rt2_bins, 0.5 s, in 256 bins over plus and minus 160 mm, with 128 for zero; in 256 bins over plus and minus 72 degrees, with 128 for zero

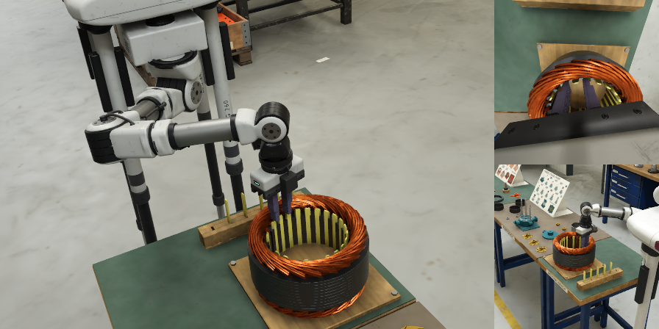R 714 77 957, -1 0 -100, -31 95 1, 24. Base. Camera 1635 -278 1725, -80 25 -54, 37 92 -11

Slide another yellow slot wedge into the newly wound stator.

0 106 119 152 128 128 105 199 128 128 128
